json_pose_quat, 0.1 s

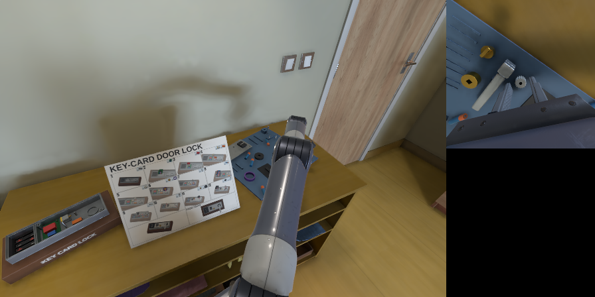R 454 -544 35, 0 1 -100, -82 57 0, 39. Base. Camera 12 104 734, 64 -42 -64, -55 -83 0
{"arm": {"position": [0.454, -0.544, 0.035], "rotation": [0.002, -0.464, 0.886, 0.004], "gripper": 0.039}, "base": [0.000, 0.000, 0.000]}

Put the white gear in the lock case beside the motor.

{"arm": {"position": [0.454, -0.545, 0.027]}}
